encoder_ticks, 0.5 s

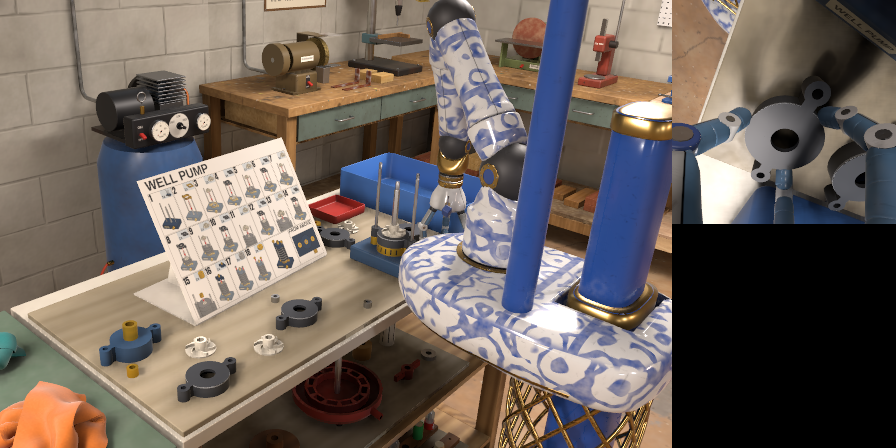R joints 19 39 -26 128 47 22 -84, 320 -234 37, 0 0 -100, 100 0 0, 70, tips 0 -42 147, 37 22 147, -38 22 147. Torso joints 578. Base. Camera -471 1117 737, 59 -70 -40, -75 -66 4
2265,2493,1756,3508,2577,2299,1093,70,0,-42,147,37,22,147,-38,22,147,578,0,0,2048

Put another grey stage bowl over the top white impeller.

2231,2463,1714,3513,2545,2330,1129,53,0,-28,143,21,12,142,-21,11,142,578,0,0,2048
